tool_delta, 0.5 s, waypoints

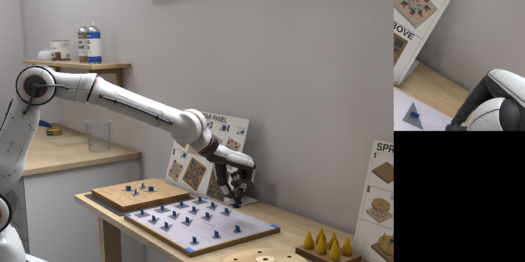R 106 482 1580, 10 99 6, 89 -12 43, 0, tips 22 58 176, 24 75 178, 9 63 90, -14 59 80, -31 59 72. Base. Camera 563, 0 17 99, 100 3 0

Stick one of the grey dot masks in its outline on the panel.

R631450494501500500500t501509497i502491497m500501499r499501500l500501500 B500500500
